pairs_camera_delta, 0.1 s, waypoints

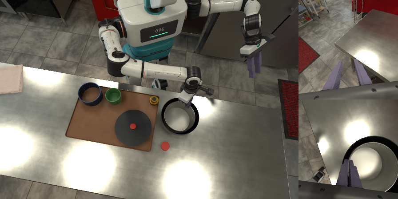R 207 29 896, 12 48 87, -62 72 -31, 4. L 546 -137 865, 37 78 51, -81 54 -24, 38. Camera 1883, 3 -37 -93

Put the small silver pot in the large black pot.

R: position x=+0 y=+1 z=+1 rotation rx=-0.2 ry=-0.2 rz=+0.1 grip=+10 | L: position x=+0 y=+0 z=+0
